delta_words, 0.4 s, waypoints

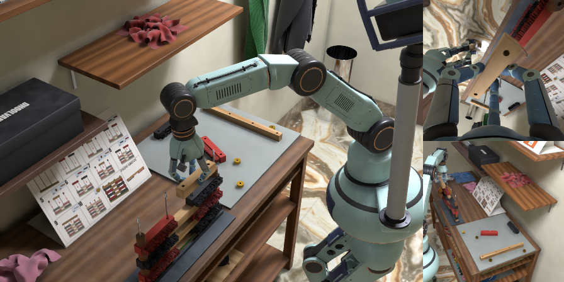R -60 947 1058, 10 99 1, -82 8 57, 28, tips 0 -27 147, 16 11 145, -15 11 145. Base. Camera 1289, 0 61 79, 100 1 0

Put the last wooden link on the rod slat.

R left 50 down 17 away 36 tipaway 2 tipleft 1 close 15t500507498i498496498m502495499
